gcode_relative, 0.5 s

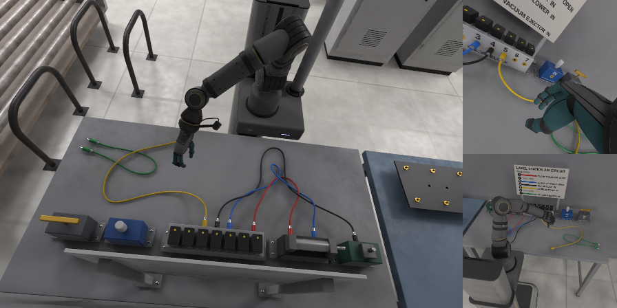R 411 -271 112, 7 11 -99, 86 -52 0, 29, tips 13 18 105, 20 60 105, 5 60 105. Base. Camera 805 -171 825, -52 6 -85, -7 99 11

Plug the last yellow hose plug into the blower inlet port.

G91 G1 X-51.6 Y-28.9 Z-3.1 A0.0 B0.1 C21.3 S29.1
